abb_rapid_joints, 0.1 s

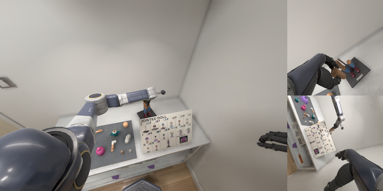R joints 91 65 -45 114 98 -101 -49, 359 -364 494, 30 -17 -94, 51 86 0, 96, tips 15 -12 123, 21 106 124, 4 106 125, -13 107 122, -28 104 102. L joints 27 70 -91 67 35 -77 86, 633 203 254, -1 0 -100, -79 -61 1, 24, tips 15 -27 124, 24 -65 126, 5 -66 125, -11 -43 56, -22 -42 51. Torso joints 722. Base. Camera 112 29 849, 69 27 -68, 36 -93 0
T_ROB_R: MoveAbsJ [91.1,65.4,-44.6,113.7,97.8,-100.7,-49.2], vmax, fine, tool0;
T_ROB_R: g_MoveTo 96.0;
T_ROB_R: Set_thumb [14.9,-12.1,123.1];
T_ROB_R: Set_index [21.1,105.6,124.2];
T_ROB_R: Set_middle [4.0,106.3,125.3];
T_ROB_R: Set_ring [-12.5,106.7,121.6];
T_ROB_R: Set_little [-28.1,104.4,102.2];
T_ROB_L: MoveAbsJ [27.3,70.3,-91.0,66.9,35.4,-76.8,86.0], vmax, fine, tool0;
T_ROB_L: g_MoveTo 23.7;
T_ROB_L: Set_thumb [15.0,-26.8,124.4];
T_ROB_L: Set_index [24.1,-64.9,125.6];
T_ROB_L: Set_middle [5.5,-65.9,124.8];
T_ROB_L: Set_ring [-10.5,-43.0,55.7];
T_ROB_L: Set_little [-22.1,-41.8,50.8];
Set_torso [721.8];
Set_base [0.0,0.0,0.0];

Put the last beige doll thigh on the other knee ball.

T_ROB_R: MoveAbsJ [91.2,65.3,-44.7,113.8,97.8,-100.7,-49.3], vmax, fine, tool0;
T_ROB_R: Set_thumb [14.9,-12.0,123.1];
T_ROB_L: MoveAbsJ [23.5,71.3,-89.9,58.3,38.1,-67.2,75.4], vmax, fine, tool0;
T_ROB_L: g_MoveTo 9.0;
T_ROB_L: Set_thumb [16.9,-43.8,119.5];
T_ROB_L: Set_index [22.5,-55.0,122.8];
T_ROB_L: Set_middle [5.4,-58.3,122.2];
T_ROB_L: Set_ring [-10.7,-43.3,55.5];
T_ROB_L: Set_little [-21.7,-41.8,50.8];
Set_base [-0.1,-0.1,0.0];
